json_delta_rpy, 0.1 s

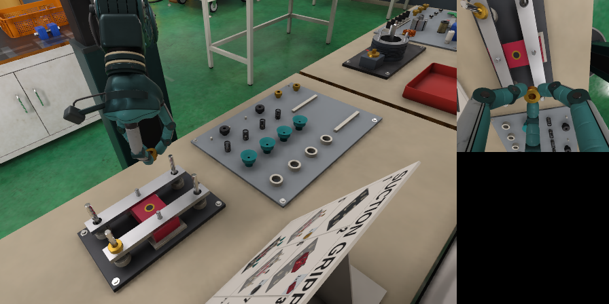R 394 -183 996, 0 1 -100, -76 64 0, 18, tips 0 -18 152, 14 8 152, -15 9 151. Base. Camera 817 -337 1350, -59 48 -66, 67 74 -6

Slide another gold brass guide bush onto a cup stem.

{"arm": {"position": {"x": -1.6, "y": -24.0, "z": 2.1}, "rotation": {"roll": 0.0, "pitch": 0.0, "yaw": -3.9}, "grip": 0.02, "index": {"index_x": 0.5, "index_y": -1.4, "index_z": 0.0}}}
